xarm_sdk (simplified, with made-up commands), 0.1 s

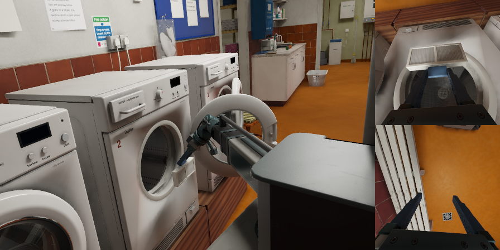R 794 -169 754, 0 0 -100, 0 100 0, 80. L 337 750 811, -12 64 -76, -98 -18 1, 49. Camera -489 -33 1344, 71 63 -31, 64 -76 -10
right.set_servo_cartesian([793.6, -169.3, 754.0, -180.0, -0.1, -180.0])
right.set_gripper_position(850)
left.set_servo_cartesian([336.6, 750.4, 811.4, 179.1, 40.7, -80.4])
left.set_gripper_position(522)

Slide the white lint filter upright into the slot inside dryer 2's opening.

right.set_servo_cartesian([793.9, -169.6, 733.5, -180.0, -0.1, -180.0])
left.set_servo_cartesian([337.3, 750.1, 792.9, 179.1, 41.3, -80.4])
left.set_gripper_position(417)
